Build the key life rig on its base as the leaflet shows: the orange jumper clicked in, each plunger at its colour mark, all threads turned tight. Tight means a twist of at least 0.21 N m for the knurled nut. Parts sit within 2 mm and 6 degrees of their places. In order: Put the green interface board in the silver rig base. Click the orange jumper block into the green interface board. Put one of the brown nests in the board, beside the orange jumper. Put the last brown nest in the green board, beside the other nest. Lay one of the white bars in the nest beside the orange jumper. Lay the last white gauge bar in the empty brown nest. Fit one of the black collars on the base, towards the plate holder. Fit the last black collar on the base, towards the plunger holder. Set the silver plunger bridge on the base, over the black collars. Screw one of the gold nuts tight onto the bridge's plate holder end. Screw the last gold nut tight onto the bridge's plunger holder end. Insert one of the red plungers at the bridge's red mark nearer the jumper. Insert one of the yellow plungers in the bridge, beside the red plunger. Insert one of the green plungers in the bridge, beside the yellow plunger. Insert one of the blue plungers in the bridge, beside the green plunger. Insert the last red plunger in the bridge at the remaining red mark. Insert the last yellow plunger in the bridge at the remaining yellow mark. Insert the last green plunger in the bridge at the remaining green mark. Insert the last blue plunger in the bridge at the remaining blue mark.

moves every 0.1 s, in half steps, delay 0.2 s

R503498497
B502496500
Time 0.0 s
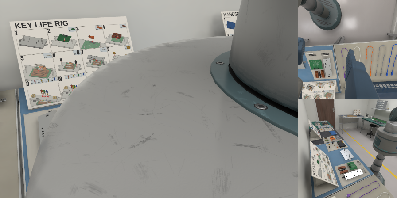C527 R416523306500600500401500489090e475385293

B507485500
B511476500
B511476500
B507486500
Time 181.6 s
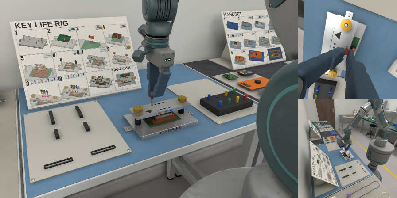C527 R504580412498600503454497589009e524446349

R506500499
hold
hold
hold
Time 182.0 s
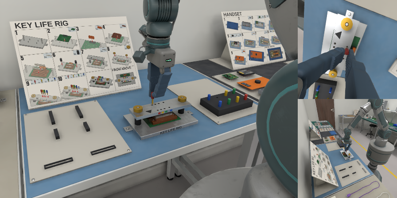C527 R505581413498600503454497589009e524446349

R500500500502500501500
R500502500500500503500
R501506498
R501508498
R500506497
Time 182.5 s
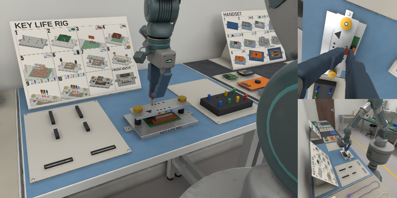C527 R505581413497600503454496589009e525446350

hold
hold
hold
R501506498
R501512498
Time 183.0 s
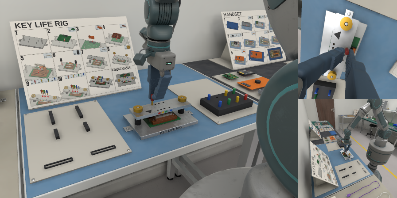C527 R505583413497600503454496589009e524447350

R501516498
R501512498
R501506498
R501500498500500500508
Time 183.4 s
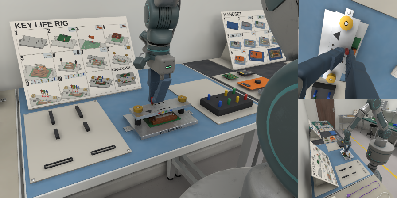C527 R505586413497600503454496589009e524448352

hold
hold
hold
hold
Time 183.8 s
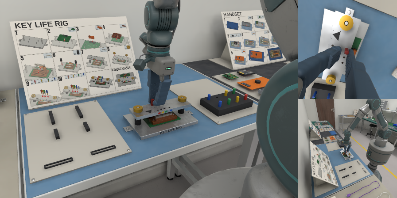C527 R505587413497600503454496589017e524449353

hold
R500480500
R503464503
R519456508
R540462517500500500503
R566474530
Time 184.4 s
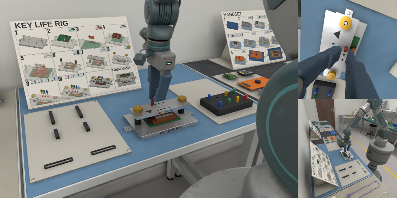C527 R505583413497600503454496589017e524447351

R585486541
R597494545498500499500
R599496546
R597498545500500497500
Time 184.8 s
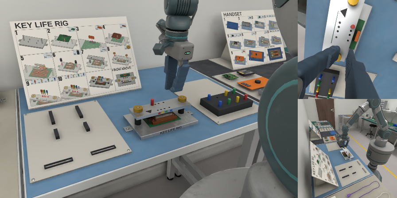C527 R520577421497600502454496589020e531446351

R596500544
R596502544
R597506545500500497500
R597510545
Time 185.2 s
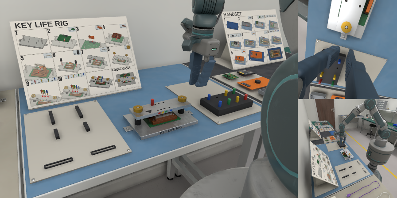C527 R539577429497600501454498589020e541450357

R594512545501502496500
R590516542
R581522537
R558526527
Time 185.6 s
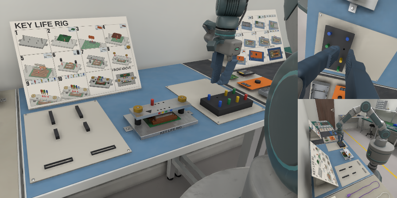C527 R562580441499600501454499589020e551458364

R533524516
R513514506
hold
hold
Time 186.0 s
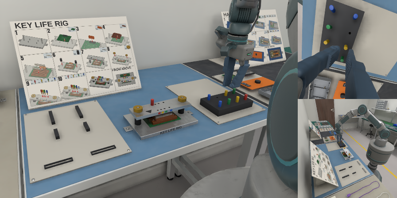C527 R573586446499600501454499589020e558465369

hold
hold
hold
R494498498
hold
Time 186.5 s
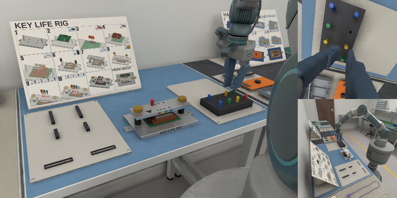C527 R574586446500600501454499589020e559466369

hold
hold
R497510497
R497524497
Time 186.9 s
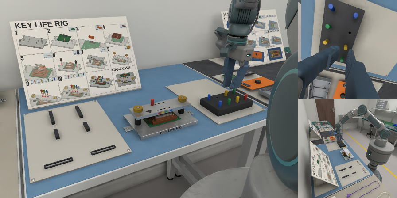C527 R573586446500600501454499589020e558466369

R498532496
R500526497
R501514496
hold
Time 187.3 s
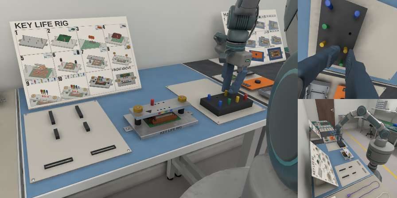C527 R573592446500600501454499589020e558468371

R499496494
R498496496
R498498499498500499488
R498498499
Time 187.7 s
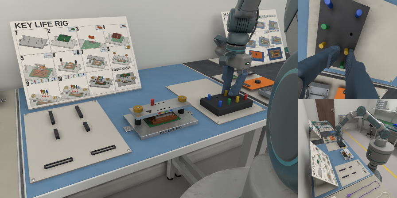C527 R573593445500600501455499589020e559469372

hold
hold
hold
hold
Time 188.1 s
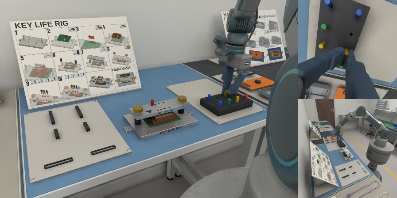C527 R573593445500600500455500589009e559469372

R498496499502500501497
hold
R500496497500500500500
hold
hold
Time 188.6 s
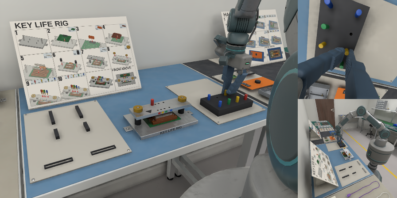C527 R573593446499600501455499589008e559469372

R497478497
R495458496
R486446491
R471444485
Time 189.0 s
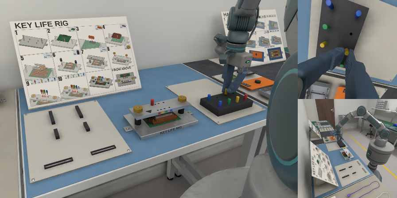C527 R573590446500600501454499589008e559468371

R445450473
R419458460
R407468453502500501500
R402472452
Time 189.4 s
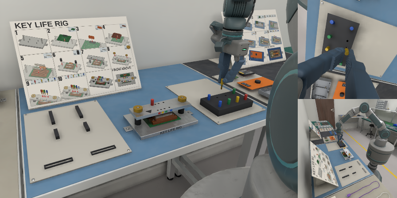C527 R567581442500600501454499589008e555460366

R402478452
R401482451
R401488451500500503500
R401490451
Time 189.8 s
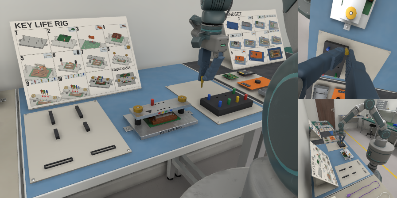C527 R544575432500600502455498589008e544451357

R404494450502500501500
R404498450
R407506453500500503500
R416516458
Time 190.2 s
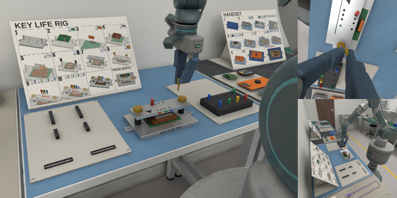C527 R525574423499600503455497589008e535446350

R443526472500500503500
R474530484
R494520495
hold
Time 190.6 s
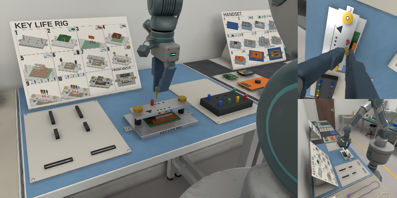C527 R508577414499600503455496589008e526445348

hold
hold
R501498498
hold
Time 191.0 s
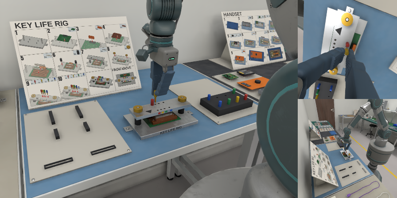C527 R507580414498600503455496589008e526446349

R503498500
R504498498
hold
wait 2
R500502500503500500500
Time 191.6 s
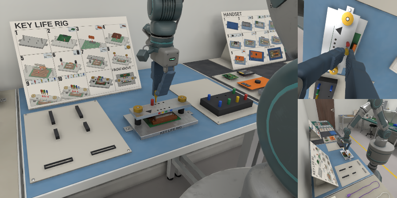C527 R507580414498600503455496589008e526446349

R498506499
R500508497
R501508498
R501504498
hold
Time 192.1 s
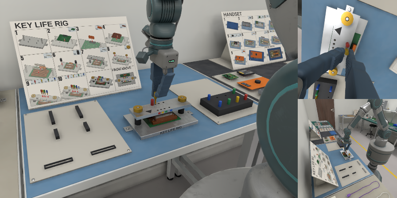C527 R507582414498600504455495589008e525447350

hold
hold
R501506498
R501514498
R501516498
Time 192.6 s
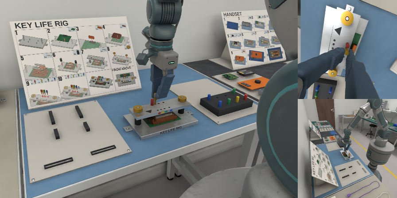C527 R507582414498600504455495589008e525447350

R501512498
R501506498
R501502498502500501509
hold
